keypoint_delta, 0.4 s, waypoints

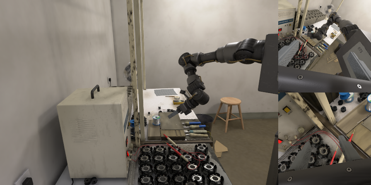R 181 491 1063, -71 63 30, 50 16 85, 61. L 496 15 522, -33 32 89, 88 -23 41, 110. Camera 734, -1 30 95, 100 5 0

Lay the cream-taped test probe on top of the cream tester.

R471568482545517603592501544 L499500499500500500500500500
